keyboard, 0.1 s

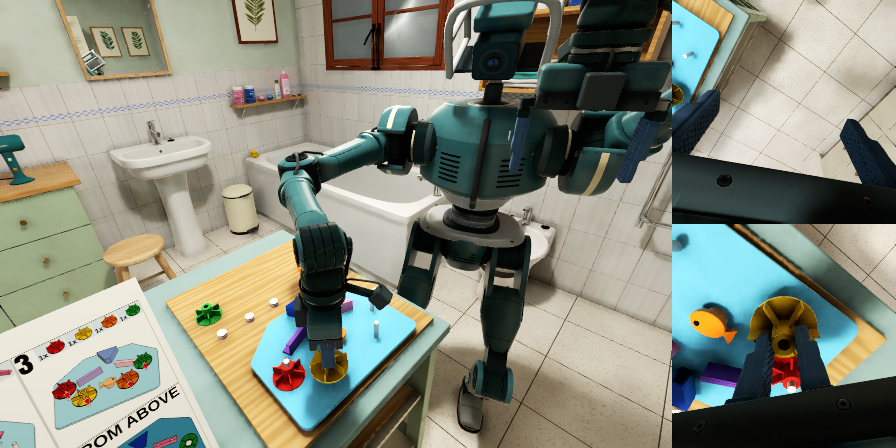R -33 436 355, -1 100 0, 4 0 -100, 21. L 295 144 394, 0 100 0, 90 0 -43, 110. Base. Camera 527, -2 48 88, 100 5 0

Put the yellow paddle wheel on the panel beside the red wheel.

R> f4 x21
